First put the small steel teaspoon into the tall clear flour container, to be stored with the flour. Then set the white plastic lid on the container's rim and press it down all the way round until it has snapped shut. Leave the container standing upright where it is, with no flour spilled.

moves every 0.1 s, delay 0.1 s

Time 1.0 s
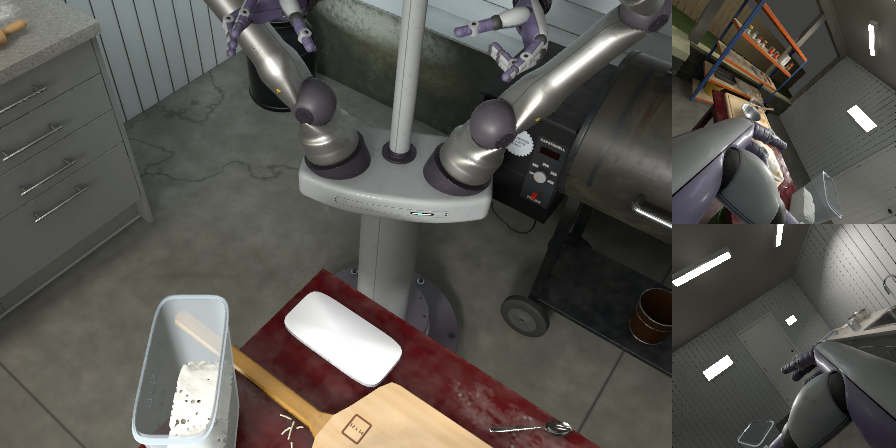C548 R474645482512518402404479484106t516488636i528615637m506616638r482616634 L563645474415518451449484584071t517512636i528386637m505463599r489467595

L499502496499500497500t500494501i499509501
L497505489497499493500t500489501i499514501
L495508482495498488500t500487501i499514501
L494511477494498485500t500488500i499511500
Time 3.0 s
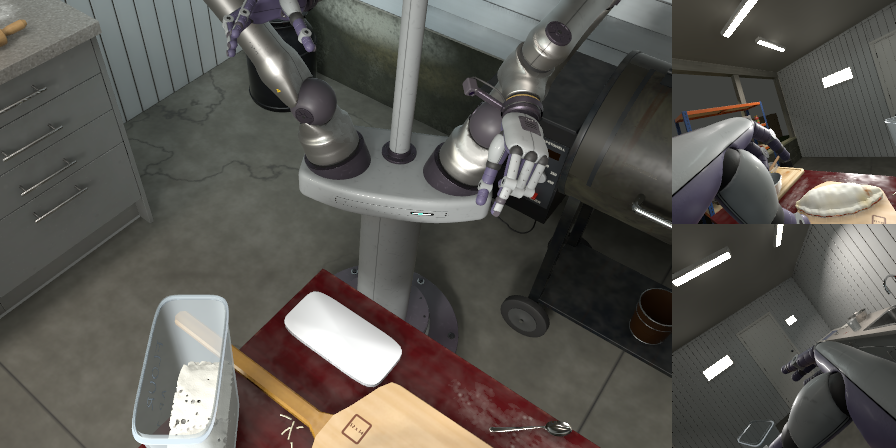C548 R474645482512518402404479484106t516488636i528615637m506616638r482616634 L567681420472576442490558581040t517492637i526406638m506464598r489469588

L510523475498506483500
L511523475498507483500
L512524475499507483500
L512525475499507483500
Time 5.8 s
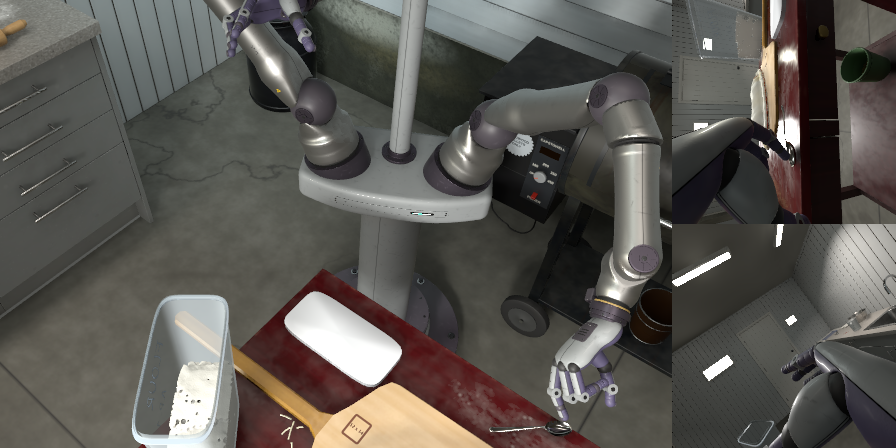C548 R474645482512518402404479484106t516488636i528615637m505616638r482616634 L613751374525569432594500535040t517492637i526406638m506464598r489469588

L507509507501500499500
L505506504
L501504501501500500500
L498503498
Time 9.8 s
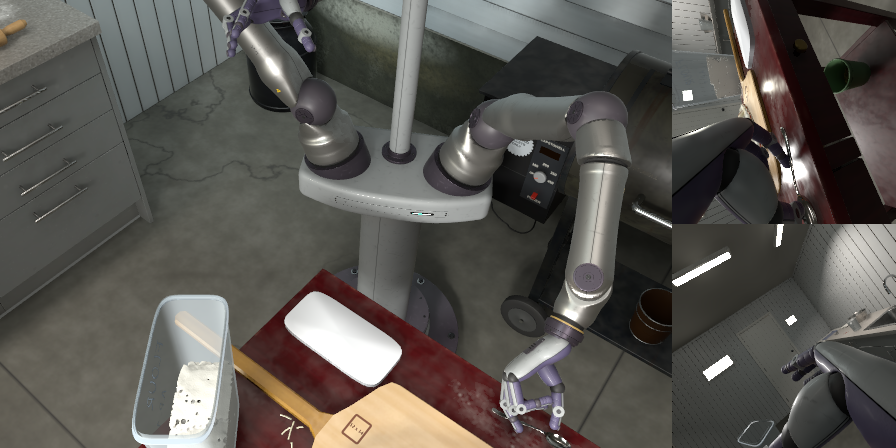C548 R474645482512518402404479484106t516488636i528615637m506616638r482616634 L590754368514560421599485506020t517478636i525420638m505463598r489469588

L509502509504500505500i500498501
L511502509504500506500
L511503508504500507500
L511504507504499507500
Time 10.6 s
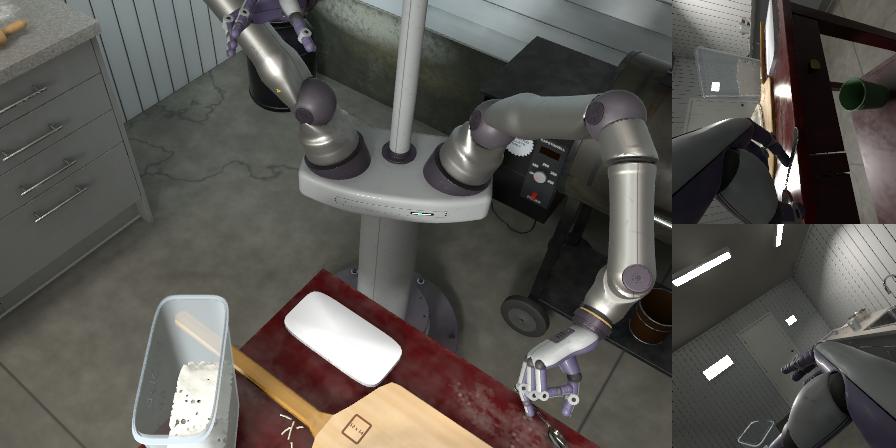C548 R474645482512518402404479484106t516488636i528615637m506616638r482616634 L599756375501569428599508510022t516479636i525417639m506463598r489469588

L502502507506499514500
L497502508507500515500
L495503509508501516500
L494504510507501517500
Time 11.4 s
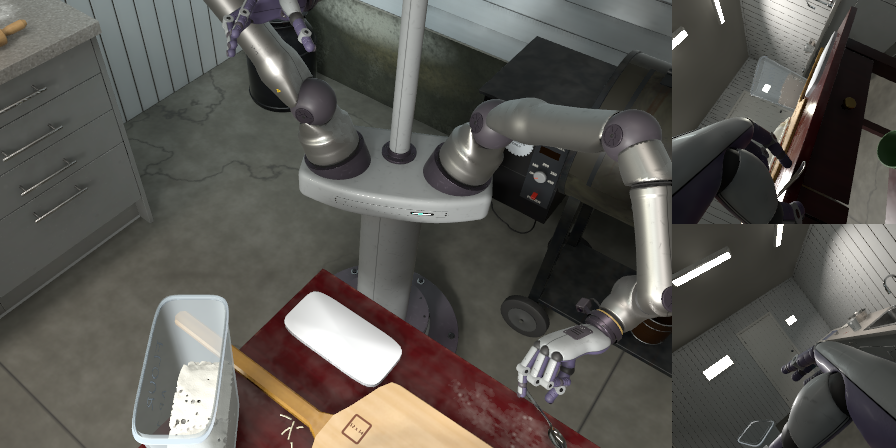C548 R474645482512518402404479484106t516488636i528615637m505616638r482616634 L595759383466573441584552515021t516479636i525419638m505463598r489469588

L499502505503497518500
L501503505502497518500
L502504506501496518500
L503504506501495518500
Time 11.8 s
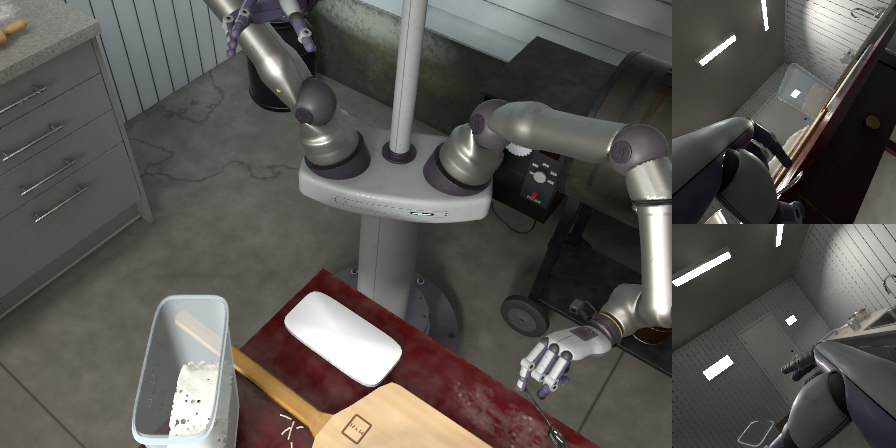C548 R474645482512518402404479484106t516488636i528615637m505616638r482616634 L594759386450563441566572521021t516479636i525419638m506463598r489469588

L503504505500494518500
L504503504499494518500
L505503504499493518500
L507503504498492517500
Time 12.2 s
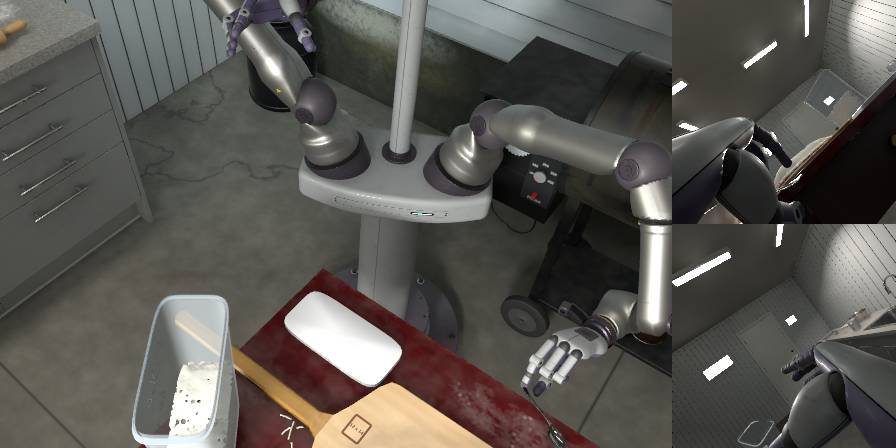C548 R474645482512518402404479484106t516488636i528615637m505616638r482616634 L595760387441548435542587526021t516479636i525419638m505463598r489469588

L508503504498492515500
L505502502498495510500
L502501501
hold
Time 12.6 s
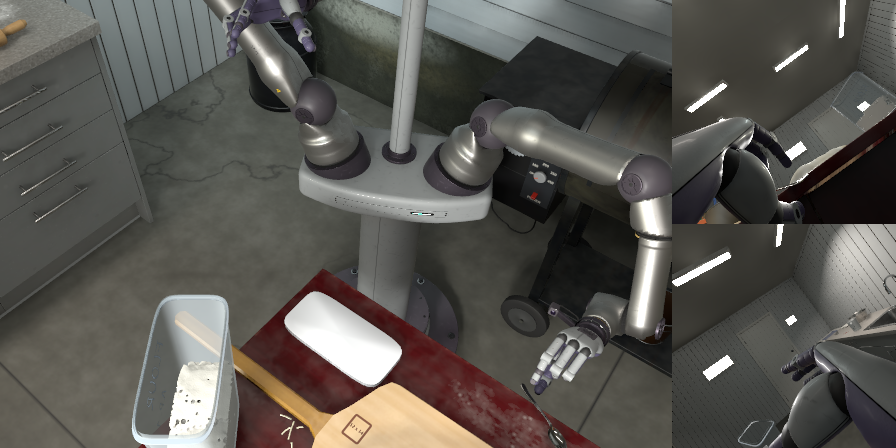C548 R474645482512518402404479484106t516488636i528615637m506616638r482616634 L597760388440537430527593526021t516479636i525419638m506463598r489469588

hold
L498501499499499504500t500498500i500502500
L495502499498497509500t500496500i500504500
L493504498497496513500
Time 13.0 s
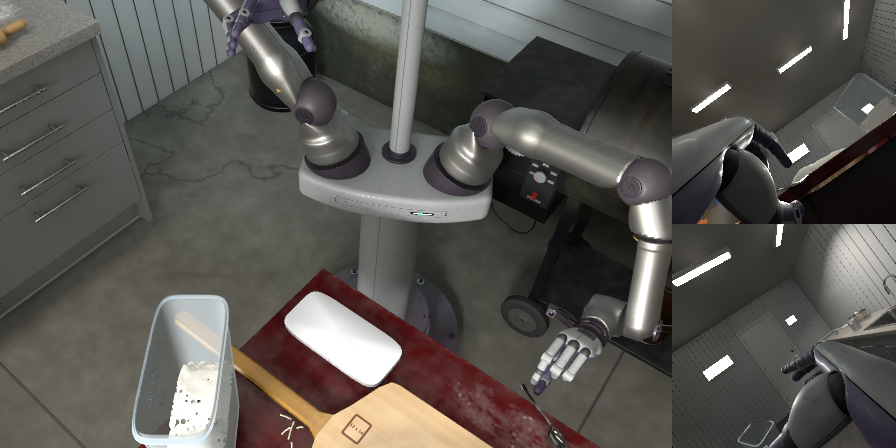C548 R474645482512518402404479484106t516488636i528615637m506616638r482616634 L597761388439532428521595525018t517477636i525421638m506463598r489469588

L493505497496495515500t500497500i500504500
L494505497496495515500t500497500i500504500
L494504498497496514500t500497500i500504500
L495503498498497511500t500497500i500504500
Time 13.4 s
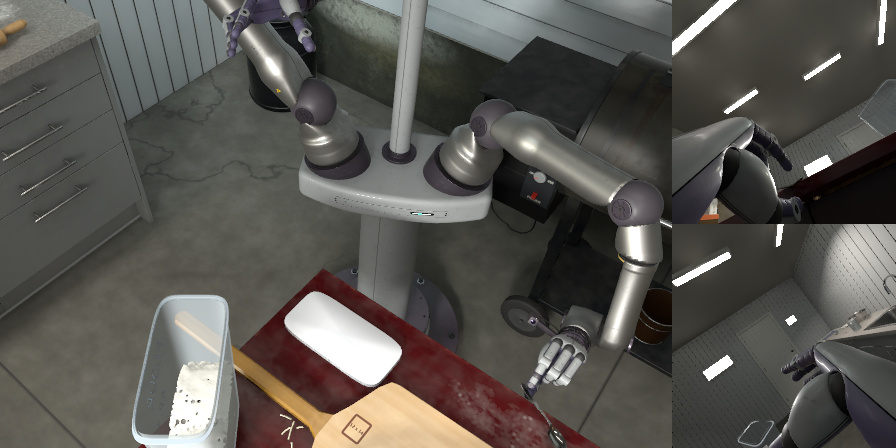C548 R474645482512518402404479484106t516488636i528615637m505616638r482616634 L594762387438515423498598520012t517473636i525426638m505463598r489469588

L496502499498497507500t500497500i500504500
Lt500497500i500504500
Lt500497500i500504500
L500500500500500501500t500497500i500504500
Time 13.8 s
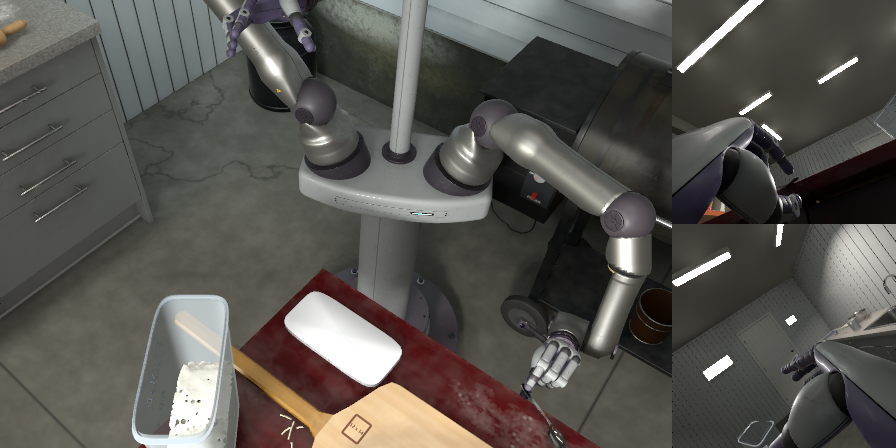C548 R474645482512518402404479484106t516488636i528615637m505616638r482616634 L593762386440510421492598518006t517470637i524431638m506463598r489469588

Lt500496500i500504500
Li500504500
Lt500496500i500504500
Lt500496500i500504500
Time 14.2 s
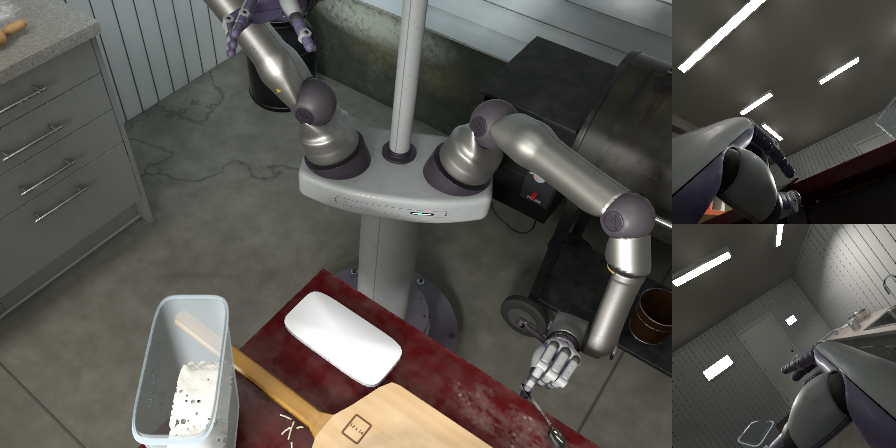C548 R474645482512518402404479484106t516488636i528615637m506616638r482616634 L593762386440509421491598518000t517466637i524436638m506463598r489469588

Li500504500
Lt500496500i500504500
Lt499496500i499504500
Lt499496500i499505500
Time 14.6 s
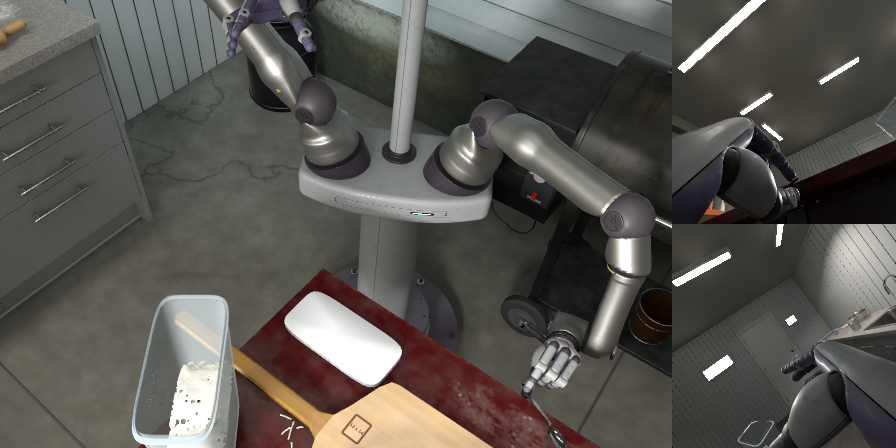C548 R474645482512518402404479484106t516488636i528615637m505616638r482616634 L593762386440509421491598518000t517462637i523440638m505463599r489469588

Lt499495500
Lt500495500i500503500
Lt500494500
Lt500496499i500503499
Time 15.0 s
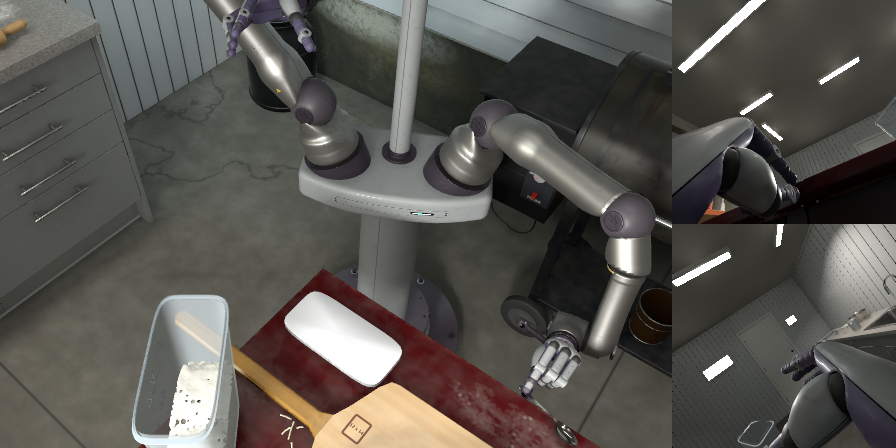C548 R474645482512518402404479484106t516488636i528615637m505616638r482616634 L593762386440509421491598518000t517460638i523443639m506462599r489469588

L500499499t499491496i499509496m500502497r500501497
L500497499t500486495i499514494m500502495r500502495
L500497500t500485495m500502495r500502495
Li499513494m500502495r500501495
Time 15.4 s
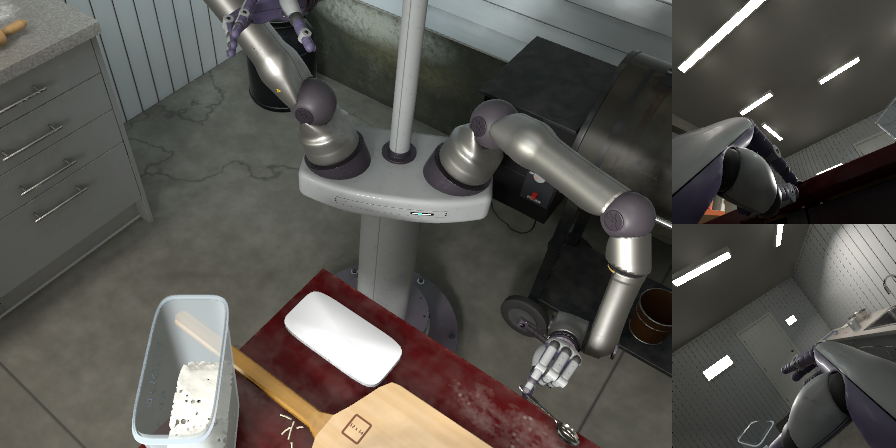C548 R474645482512518402404479484106t516488636i528615637m505616638r482616634 L593761386440509421491598518000t517459637i523446638m506463597r489471584

Lt501485495m500502495r500501495
Lr500501495
Li499513494m500502495r500501495
L500497499t501484494i499514494m500502495r500501495
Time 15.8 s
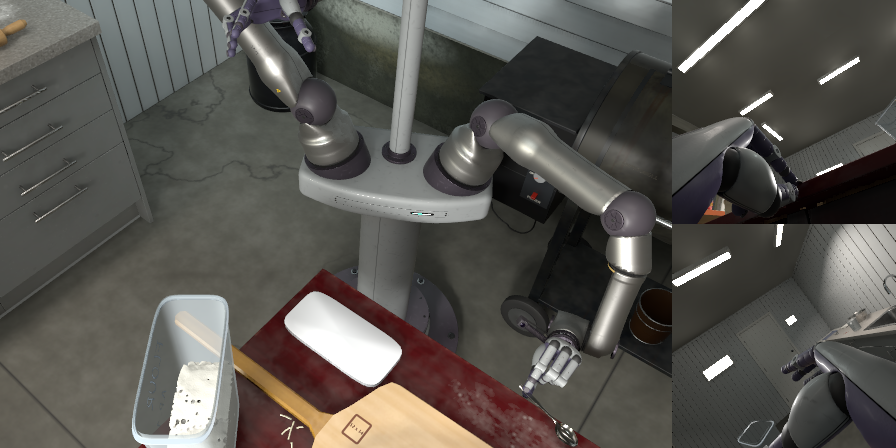C548 R474645482512518402404479484106t516488636i528615637m505616638r482616634 L593761386440509421491598518000t517458637i523446637m505463595r489472578

L498490497m500502495r500501495
L495481495m500502495r500500495
L491471492
L486463489500501500500
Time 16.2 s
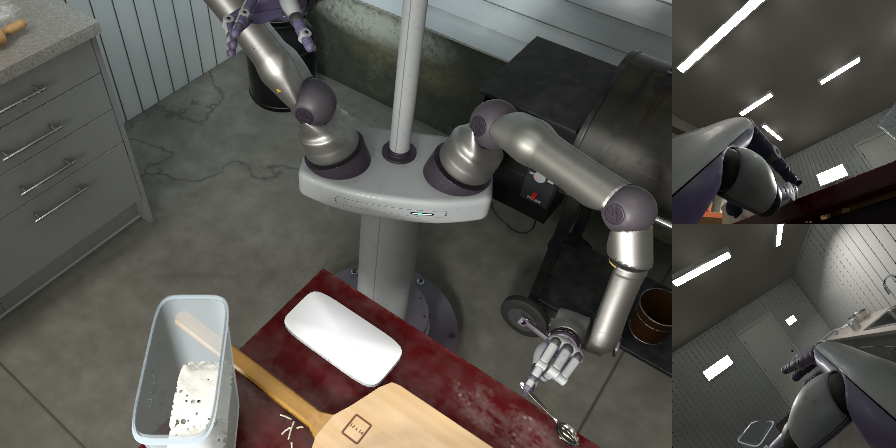C548 R474645482512518402404479484106t516488636i528615637m506616638r482616634 L591753384439509421491598518000t517457636i523445638m506464594r489472572

L479458487501502500500
L474456486503505499500t501486495i499516493m500502495r500500499
L471456487507509499500
L471457488510512499500
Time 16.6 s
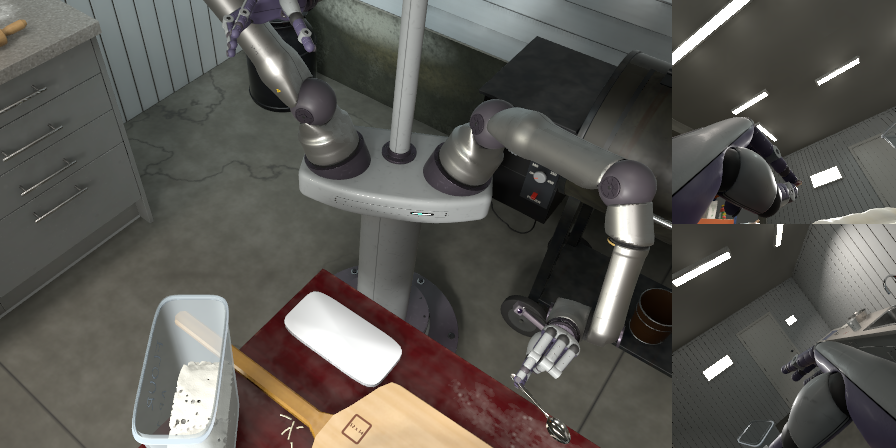C548 R474645482512518402404479484106t516488636i528615637m506616638r482616634 L580735378433514427493597524000t517458636i523446638m506464592r489472571

L470457490512513499500
L470457491513513499500t501485495i499515493m500502495
L469457492513512499500
L468457492512511499500
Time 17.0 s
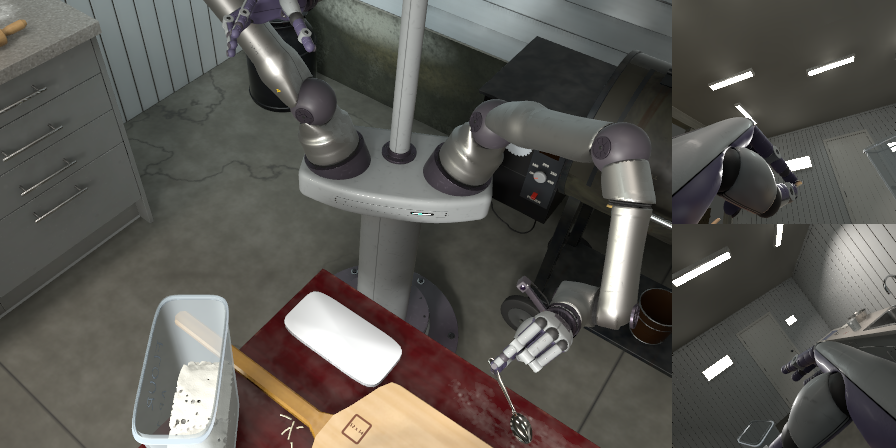C548 R474645482512518402404479484106t516488636i528615637m505616638r482616634 L566716374421526445500590543000t517458637i523446638m506465591r489472571

L467456493512510499500
L468458494512508499500m500501495
L468459496512507499500
L468462497511506499500
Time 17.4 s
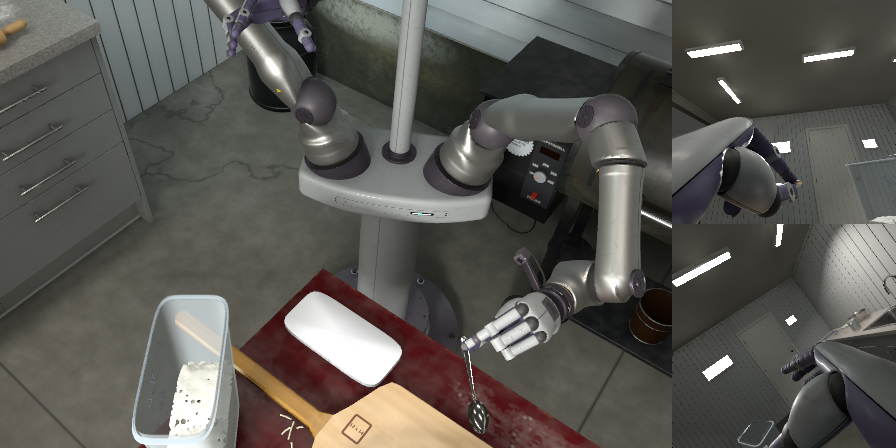C548 R474645482512518402404479484106t516488636i528615637m505616638r482616634 L551698372415535462508581558000t517458637i523446638m506465589r489472571

L468463498510505500500m500501495
L469465499510504500500
L469465499510503500500
L469467500509502501500m500501495
